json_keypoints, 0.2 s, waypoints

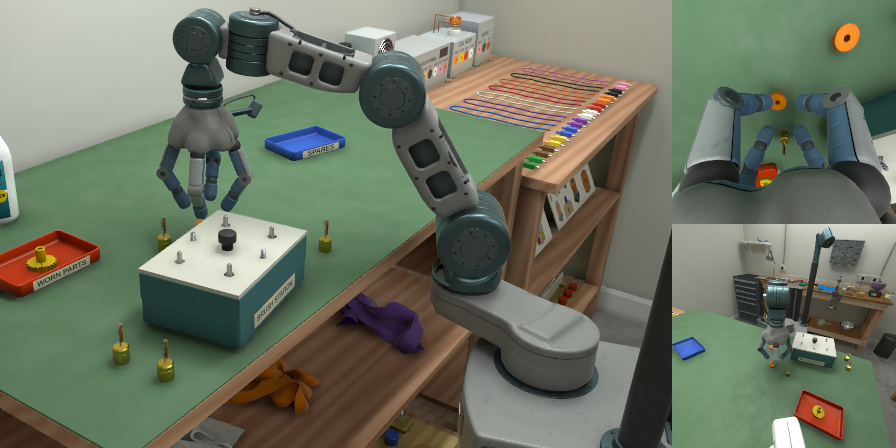R 621 -9 1122, 0 0 -100, -19 98 0, 47, tips 0 -33 157, 33 0 157, 0 33 157, -33 0 158. Base. Camera 151 1064 1653, 21 -87 -44, -97 -26 5
{"arm": {"points": [621.8, -9.5, 1242.2, 627.8, -42.2, 1122.2, 615.1, 23.2, 1122.2], "thumb": [0.0, -32.9, 157.0], "index": [33.1, 0.0, 157.4], "middle": [0.0, 32.7, 157.0], "ring": [-33.4, 0.0, 157.6]}, "base": [0.0, 0.0, 0.000]}

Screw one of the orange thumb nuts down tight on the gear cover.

{"arm": {"points": [626.5, -19.1, 1222.6, 636.0, -51.4, 1102.8, 618.0, 12.6, 1102.5], "thumb": [0.0, -33.0, 157.0], "index": [33.2, 0.0, 157.4], "middle": [0.0, 32.8, 157.0], "ring": [-33.2, 0.0, 157.6]}}
